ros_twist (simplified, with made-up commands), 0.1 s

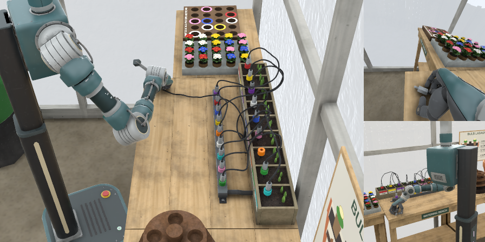R 438 120 -4, -22 31 -93, 81 58 1, 14, tips 17 26 106, 17 68 108, 6 43 74, -10 40 66, -21 39 60. Base. Camera -40 -1353 1192, 28 69 -67, 92 -40 -3

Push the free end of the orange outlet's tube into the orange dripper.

twist: {linear: {x: 0.000, y: 0.000, z: 0.000}, angular: {x: 0.00, y: 0.00, z: 0.00}}
gripper: {position: 0.008}
thumb: {thumb_x: 0.001, thumb_y: 0.026, thumb_z: -0.002}
index: {index_x: 0.006, index_y: -0.025, index_z: -0.001}
middle: {middle_x: 0.000, middle_y: 0.000, middle_z: 0.000}
ring: {ring_x: 0.000, ring_y: 0.000, ring_z: 0.000}
little: {little_x: 0.000, little_y: 0.000, little_z: 0.000}
cmd_vel: {linear: {x: 0.000, y: 0.000}, angular: {z: 0.00}}
